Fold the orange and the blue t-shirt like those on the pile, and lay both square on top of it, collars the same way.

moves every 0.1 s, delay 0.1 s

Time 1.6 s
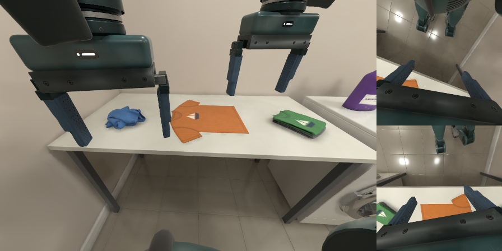C534 R537522319500600501402500481110e599486280 L477530289500600500402500482110e406489267 E490534

hold
B503499498
B512496494
B525492487
B538488481
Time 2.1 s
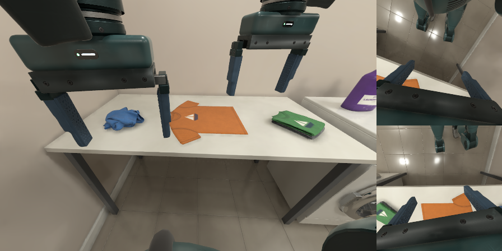C534 R537521319500600501402500481110e599486281 L477530289500600500402500482110e406489268 E490534

B548484475
B555481471
B559479469
B560479468
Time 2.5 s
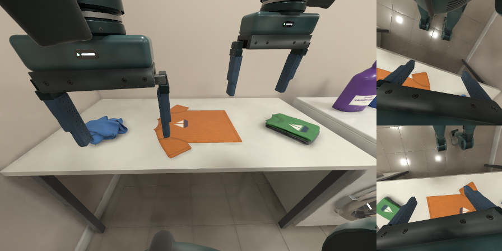C534 R537522319500600501402500481110e598486278 L477530289500600500402500482110e405489263 E490534

B560479468
B558480470
B551482474
B541486478
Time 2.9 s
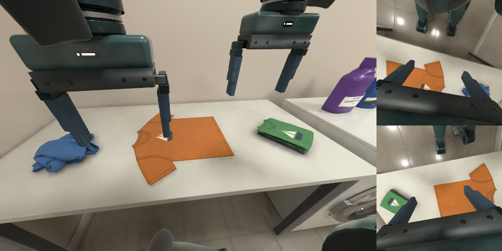C534 R537522319500600501402500481110e599486280 L477530289500600500402500482110e406489267 E490534

B531490483
B520493489
hold
hold
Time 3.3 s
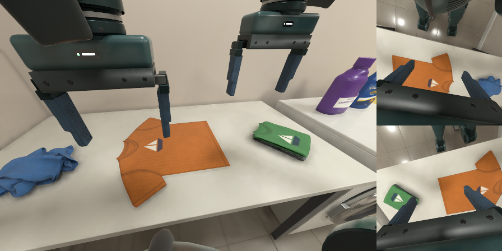C534 R537522319500600501402500481110e599486279 L477531289500600499402500482110e406489266 E490535

hold
hold
hold
hold
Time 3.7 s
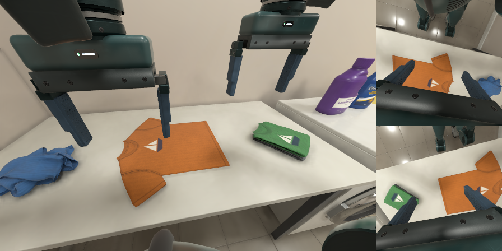C534 R537522319500600501402500481110e599486280 L477530289500600500402500482110e406489267 E490534

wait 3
R500496500e500496500 L500496500e500496500
R500488500e500489500 L500489500e500489500
R500481500e500482500 L500481500e500482500
R500476500e499478500 L500476500e501478500
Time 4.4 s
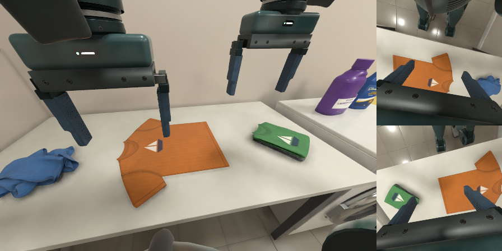C534 R537521319500600501402500481110e599486280 L477530289500600500402500482110e406489267 E490534

R500473500e499477500 L500473500e501477499
R500476500e499478500 L500476500e501478500
R500479500e500479500 L500479500e500479500
R500481500e500479500 L500481500e500479500
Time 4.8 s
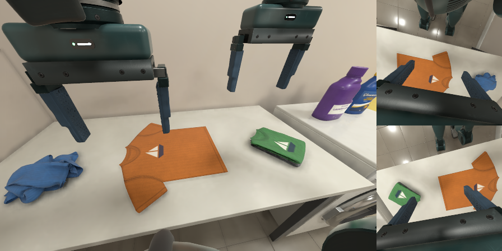C534 R537520319500600501402500481110e598485280 L477528289500600500402500482110e406488267 E490534

R500479500e500479500 L500479500e500479500
R500479500e500479500 L500479499e500479500
R500480500e501479500 L500480500e500479500
R500480500e501479500 L500480500e500479500
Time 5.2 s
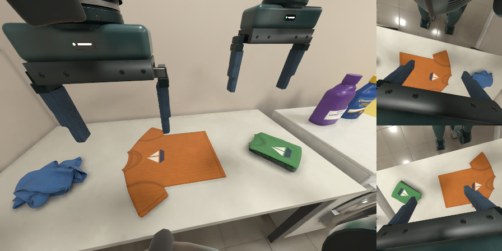C534 R537520319500600501402500481110e598485280 L477529289500600500402500482110e406488267 E490534

R500482500e501480500 L500481500e499480500
R500486500e502481500 L500486500e499481501
R500493500 L500493500
hold
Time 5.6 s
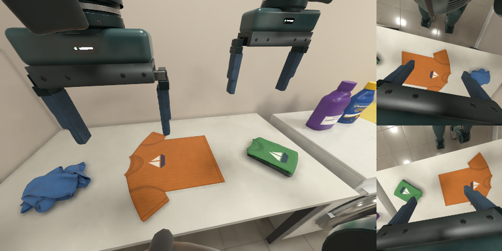C534 R537521319500600501402500481110e599486280 L477530289500600500402500482110e406489267 E490534

hold
R500499500
hold
L500500500 E500501
E508514
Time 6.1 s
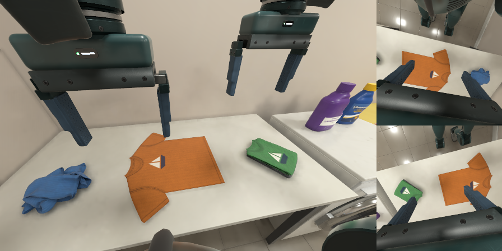C534 R537521319500600501402500481110e599486280 L477530289500600500402500482110e406489267 E490534

E521538
E534562
E538569
E529553
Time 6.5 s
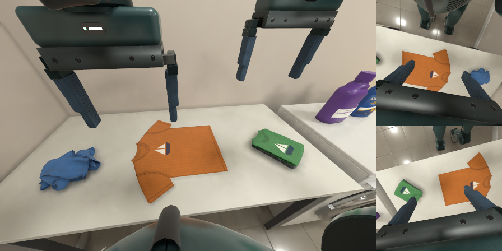C541 R543519318500600501401500488110e602483275 L481528292500600500401500489110e409486275 E494541

hold
hold
hold
hold
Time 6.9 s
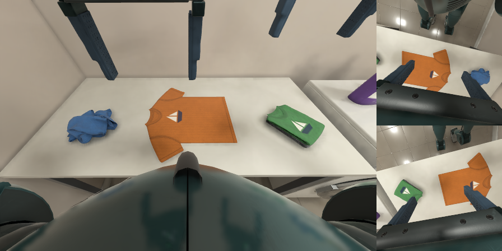C551 R552515316500600501400500498110e606480267 L488524296500600500400500499110e414483287 E500552

hold
hold
R500511508500507500495 L494508512500493500495
R500522516500513500491e502509514 L487516524500487500491
R500528520499516500500e502511517 L484521529500484500500
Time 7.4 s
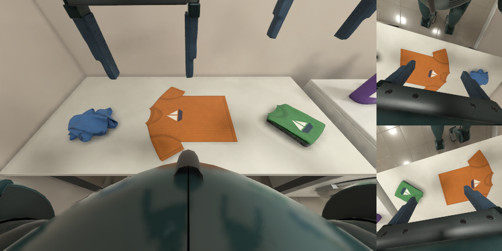C552 R552517317500600501400500502110e606480268 L487526298500600500400500495106e413484287 E500552

R500527519500516500495 L485521528500484500495
R501527517500516500500 L486521527500484500500
R500527516500516500495 L486521526500484500496
R500527517500516500500e500510514 L486522526500484500500
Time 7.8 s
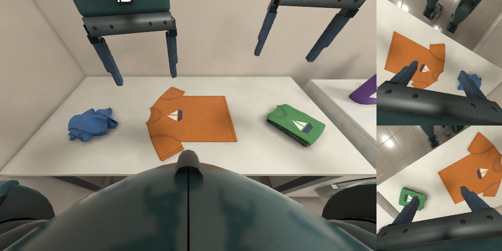C552 R552529325500600500403500525096e606484273 L480535310500600500404500472096e408489289 E500552

R501527516500516500496e500511514 L487522525500484500495
R501527515500516500500e499509512 L488522523500484500500
R500527515501516500495 L488523521501484500496
R500527514501516500500 L488524521501484500500e495507502
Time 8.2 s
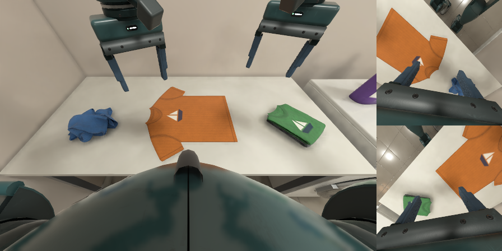C552 R552542332500600500414500550083e605488279 L474546322500600499415500448083e405494290 E500552

R501528513500516500496e500514514 L488524521500484500495e496507502
R501528512500516500500e501515514 L489523519500484500500
R501529512500516500495e499513513 L490524518500484500496
R500528510500516500500e500515512 L490525517501484500500
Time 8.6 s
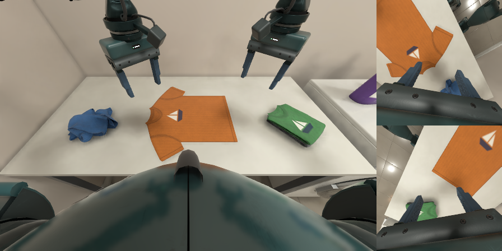C552 R552554338500600500428500570074e605493284 L469556330500600500430500429074e403497292 E500552

R500528509500516500496e501516512 L490525516501484500495
R500528509500516500500 L491525515500484500500
R500529508500516500495 L491526514500484500496
R500529507500516500500e500516510 L491527513500484500500
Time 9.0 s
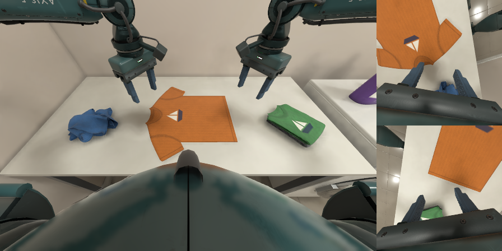C552 R552564342500600500444500583069e605498289 L465566336500600500446500416069e403501294 E500552

R500528507501516500496e501518510 L492526511500484500495
R501528506501516500500 L493525509500485500500
R501529504500515500500 L493526508500485500500
R500530503500512500500 L492528508500487500500
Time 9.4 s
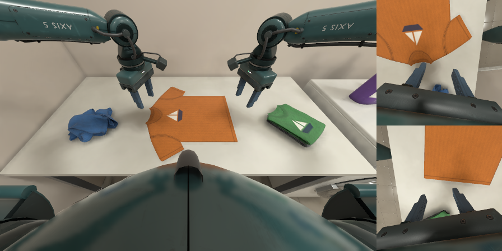C552 R552577345500600500466500594060e604504293 L462577341500600500467500406060e402506296 E500552

R500530503500508500496e501519508 L493528507500491500496
R501529503500507500500e501520508 L494528507501493500500
R501530503500507500500 L495529506501493500500
R500530502500507500500 L495530506500493500500
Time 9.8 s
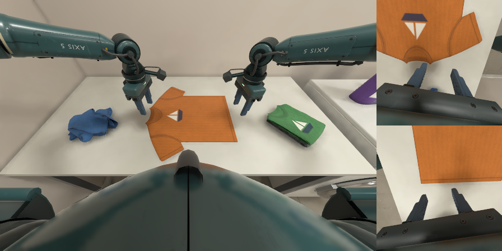C552 R552591347500600500481500598056e604511297 L458590344500600500483500401056e402511298 E500552

R500531502500507500496 L494531505500493500496
R501531502501507500500e500520506 L495531505500493500500e503512505
R501531501501507500500e501523505 L496531504500493500500e505511506
R501530501500507500500 L496531503500493500500
